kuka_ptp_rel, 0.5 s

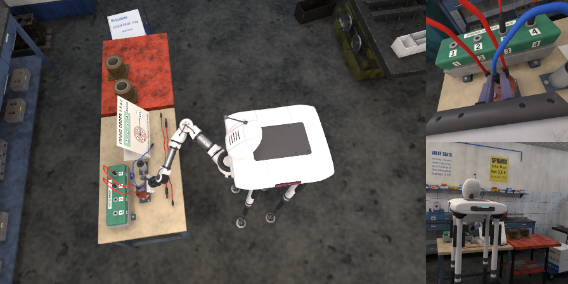R joints 58 101 -108 120 34 -54 89, 831 -4 155, 78 1 -62, 1 -100 -1, 14. Torso joints 683. Base. Camera 352 579 2018, -2 -42 -91, -99 12 -3

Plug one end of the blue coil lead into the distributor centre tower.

PTP_REL {A1 -0.41, A2 -1.77, A3 -0.97, A4 -0.47, A5 -1.99, A6 -0.38, A7 0.33}
GRIP(0.0)
